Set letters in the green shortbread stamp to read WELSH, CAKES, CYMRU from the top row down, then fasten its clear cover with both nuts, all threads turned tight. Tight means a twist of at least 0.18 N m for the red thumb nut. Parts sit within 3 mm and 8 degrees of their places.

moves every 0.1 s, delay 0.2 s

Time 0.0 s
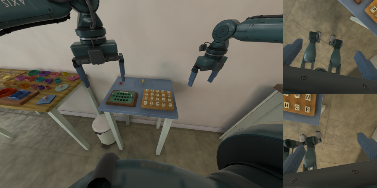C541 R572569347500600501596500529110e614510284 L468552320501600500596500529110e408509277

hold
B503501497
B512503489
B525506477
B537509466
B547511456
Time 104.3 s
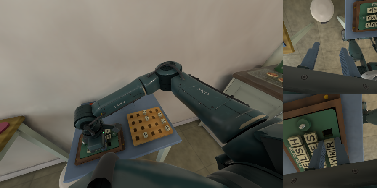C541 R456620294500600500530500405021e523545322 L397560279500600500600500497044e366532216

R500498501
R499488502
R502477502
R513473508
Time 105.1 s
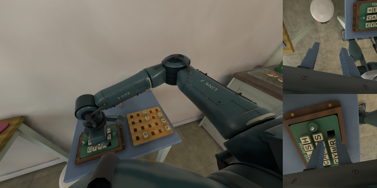C541 R462609297500600500530500405029e530539324 L397560279500600500600500497044e366532216

R549501530e554494503
R549501530
R549501530
R549501531
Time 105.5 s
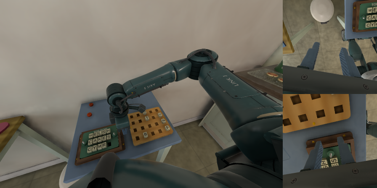C541 R482608310500600500530500405032e553537327 L397560279500600500600500497044e366532216

R549501531
R549501530
R548501529e544499483
R547503529e538499482
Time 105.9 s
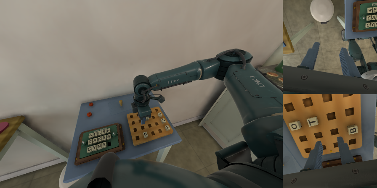C541 R502608323500600500530500405032e575537324 L397560279500600500600500497044e366532216

R543507527500500500500
R532514519
R520517512
R509513506
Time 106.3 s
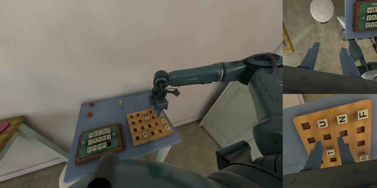C541 R522610335500600500530500405032e593537316 L397560279500600500600500497044e366532216

hold
hold
R500500500
R500502500
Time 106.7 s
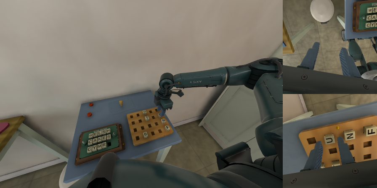C541 R528615338500600500530500405032e596540315 L397560279500600500600500497044e366532216

R500508500
R500514500
R500513500
R500507500500501500485
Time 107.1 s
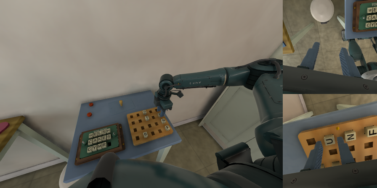C541 R528617338500600500530500405032e596540315 L397560279500600500600500497044e366532216

R500503500
R500502500500500500500
hold
R500500500
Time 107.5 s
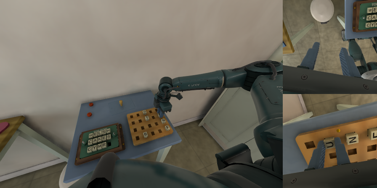C541 R528620338500600500529500404021e595542315 L397560279500600500600500497044e366532216

R500500500500500500494
R500497500
R500487500
R498475500
R490467494
R479467487e489484506
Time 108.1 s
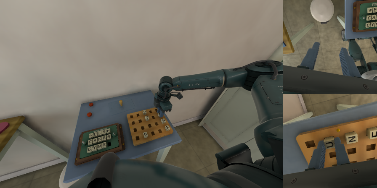C541 R528618338500600500530500404021e595541315 L397560279500600500600500497044e366532216

R466479479e477488513
R457492473e466493518
R453500469e459496519
R452500469
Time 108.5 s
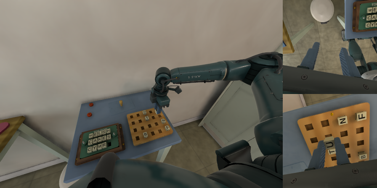C541 R519606333500600501529500404021e591536317 L397560279500600500600500497044e366532216

R452500469
R452500469
R451500469
R451500469
